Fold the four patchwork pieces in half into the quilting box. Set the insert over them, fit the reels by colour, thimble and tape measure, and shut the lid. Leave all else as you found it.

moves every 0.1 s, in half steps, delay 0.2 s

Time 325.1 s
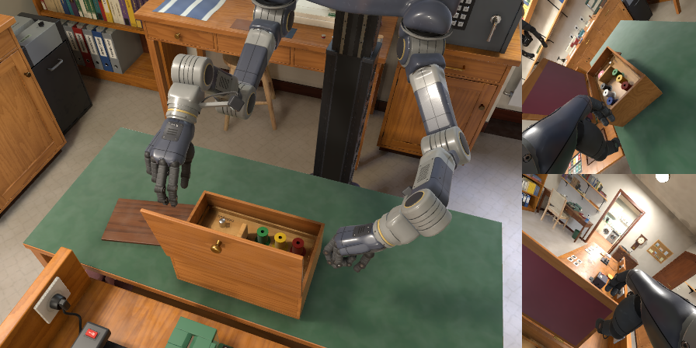C549 R454667382490594468472466410052t515513624i523580625m506580626r490540566l479539560e481681477 L544715371493598481593500464030t515476624i524430626m506431625r490460566l478461560e607686431

R485504466498506501500
R493502485
hold
hold
hold
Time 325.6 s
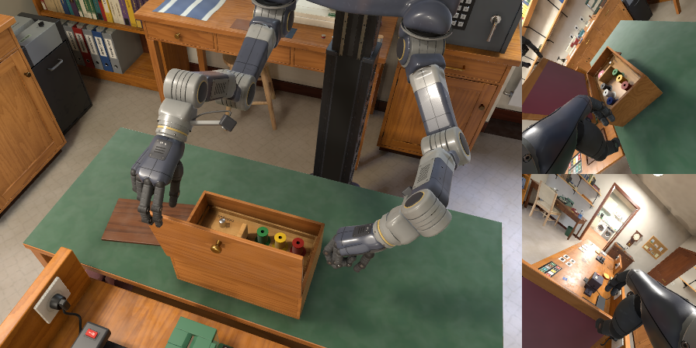C549 R450668374488594468468466412052t515513624i523580625m506580626r490540566l479539560e481673475 L544715371493598481593500464030t515476624i524430626m506431625r490460566l478461560e607686431

hold
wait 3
R500504503t500506500i500494500m500494500
R501510504t500512500i500488500m500487500
R501516504502500499500t500512500i500488500m500487500
R501518504t500511500i500487500m500487500
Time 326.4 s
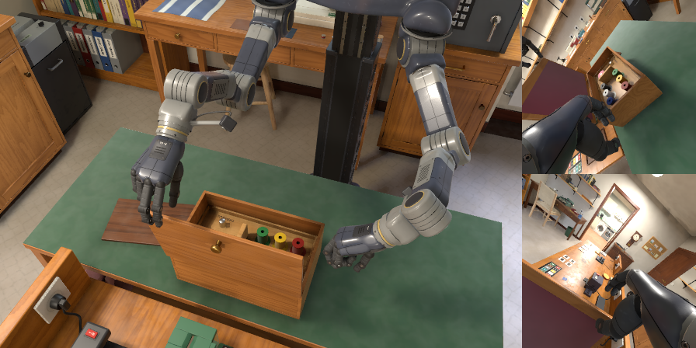C549 R450669374488594468468466412046t515516624i523577626m506577626r490540566l479539560e481675476 L544715371493598481593500464030t515476624i524430626m506431625r490460566l478461560e607686431

R501518504502500499500t500510500i500494500m500494500
R501520504502500499500t500503500i500494500m500495500
R499520506502500499500t500503500
R499518506503500500500m500498499
R501514504t501506498i500496498m500496498r500500498l500500499
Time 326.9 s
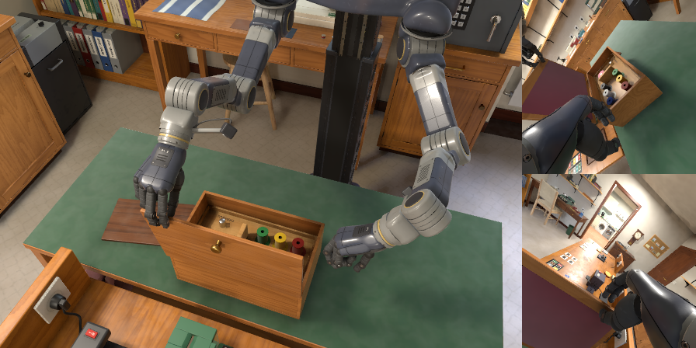C549 R450674374489595469468467411018t515530624i523563626m506563626r490540566l479539560e481677476 L544715371493598481593500464030t515476624i524430626m506431625r490460566l478461560e607686431

R501512504502500499500t500501499i500499499m500499499r499500500l501500500
R501506504t500501500r500500501
Ri500502501m500502501r500500501l500500501
Rm500501501
hold
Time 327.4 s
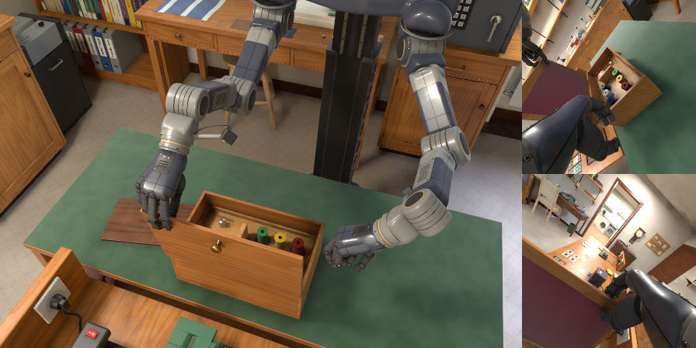C549 R450678375490595471467469411013t515532624i523560625m506560625r490540566l479539559e481679476 L544715371493598481593500464030t515476624i524430626m506431625r490460566l478461560e607686431

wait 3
R501498504
R503496510498500501500t500501500
R506496513
R504498515498500501500
R503498513498500501500
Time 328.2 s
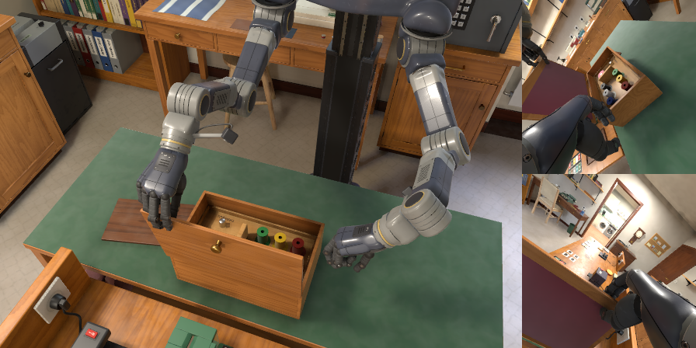C549 R451677376489595470468468411013t515533624i523561625m506561626r490540566l478539560e481681477 L544715371493598481593500464030t515476624i524430626m506431625r490460566l478461560e607686431

R503498513498500501500
R504498515497500500500
R504498515497500500500
R504498515497500502500
R504498512
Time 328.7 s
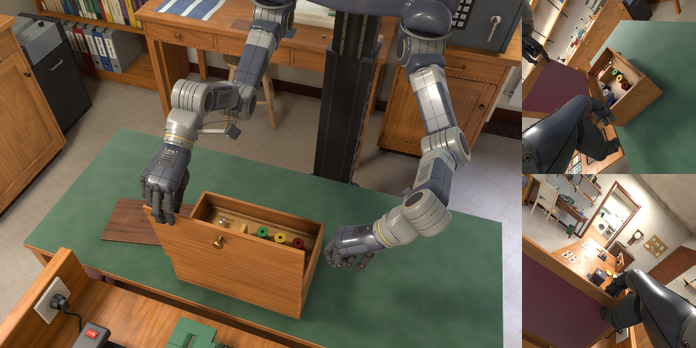C549 R452677379489594468468466412013t515533624i523561625m506561626r490540566l478539560e482684478 L544715371493598481593500464030t515476624i524430626m506431625r490460566l478461560e607686431

R504498512497500500500
R504498515497500500500
R504500515
R503498513498500501500
R504498512
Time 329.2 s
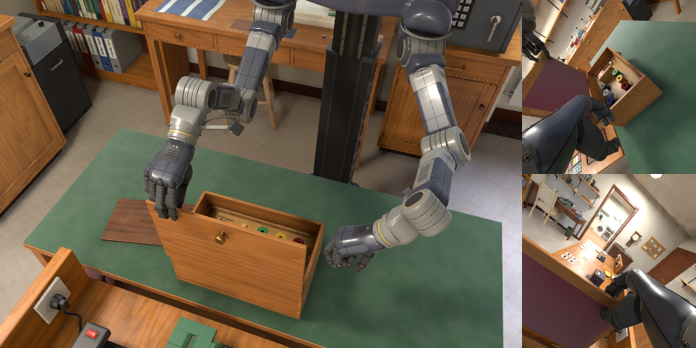C549 R453677381488593466468464412013t515533624i523561625m506561626r490540566l478539560e482688479 L544715371493598481593500464030t515476624i524430626m506431625r490460566l478461560e607686431

R504500515497500502500
R504500515
R503498513497500500500
R504498512497500500500
R503500513
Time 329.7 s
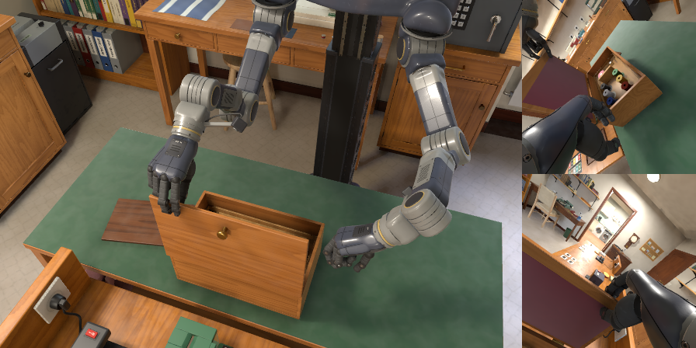C549 R454677384486592464468461413013t515533624i523561625m506561626r490540566l478539560e482693481 L544715371493598481593500464030t515476624i524430626m506431625r490460566l478461560e607686431

R504500515498500501500
R504500515
R504500512497500500500
R504498512496500501500
R503500513
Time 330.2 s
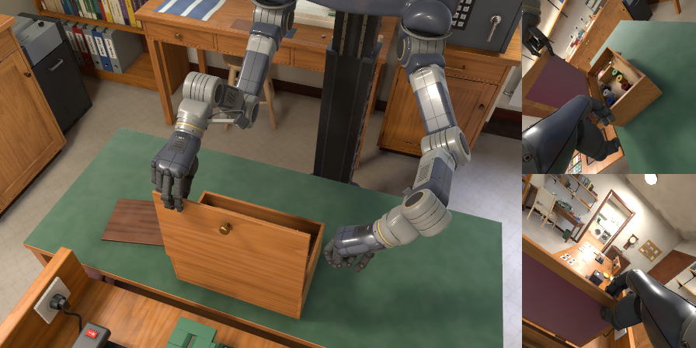C549 R455677387486591462469460414013t515533624i523561625m506561626r490540566l478539560e483696482 L544715371493598481593500464030t515476624i524430626m506431625r490460566l478461560e607686431

R503500513498500501500
R503500510
hold
hold
hold
